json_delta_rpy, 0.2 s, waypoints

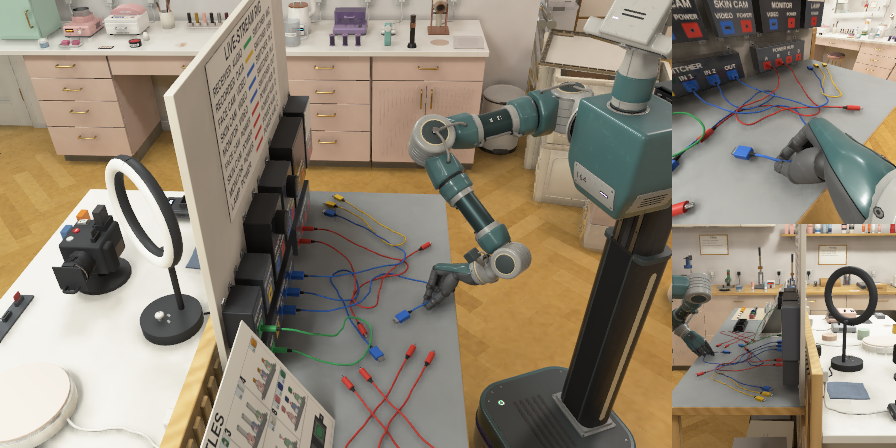R 469 -12 17, 60 12 -79, 20 -98 0, 0, tips 15 41 125, 17 50 125, 6 45 63, -10 43 56, -22 42 51. Base. Camera 950 898 972, -23 -78 -58, -95 30 -3

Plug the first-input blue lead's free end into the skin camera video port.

{"arm": {"position": {"x": 0.1, "y": 0.0, "z": 0.1}, "rotation": {"roll": -0.1, "pitch": 0.0, "yaw": 0.2}, "grip": 0.02, "thumb": {"thumb_x": 0.0, "thumb_y": -8.5, "thumb_z": -0.5}, "index": {"index_x": -1.5, "index_y": 10.1, "index_z": 0.0}, "middle": {"middle_x": 0.0, "middle_y": -0.1, "middle_z": 8.8}, "ring": {"ring_x": 0.1, "ring_y": -2.2, "ring_z": 7.6}, "little": {"little_x": 0.6, "little_y": -2.1, "little_z": 5.6}}, "base": {"forward": 0.5, "left": 0.2, "turn_left": 0.0}}
